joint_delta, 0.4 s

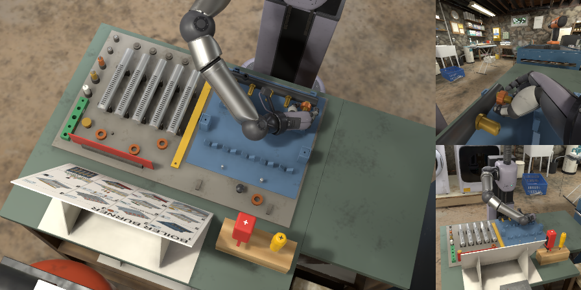R joints 80 17 70 75 -19 -66 -51, 349 109 47, -79 11 -61, 0 98 18, 24, tips 13 14 105, 12 65 105, 5 37 62, -9 34 55. Torso joints 819. Base. Camera 1071 61 1344, -37 -11 -92, -33 94 3

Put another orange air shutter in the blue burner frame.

R378522697496302441612503t500498500i500502500m500500500r500500500 B500500500
